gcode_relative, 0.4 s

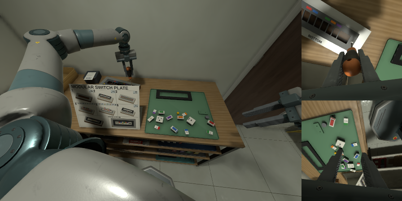R 505 -231 282, 0 43 -90, -100 0 0, 46. L 636 478 200, 0 0 -100, 71 -70 0, 32. Base. Head 27 50. Camera 123 35 672, 57 29 -77, 45 -89 0

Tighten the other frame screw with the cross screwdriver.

T2 G91 G1 X-0.3 Y-1.2 Z-1.1 A-0.2 B-0.2 C-48.6 S22.7
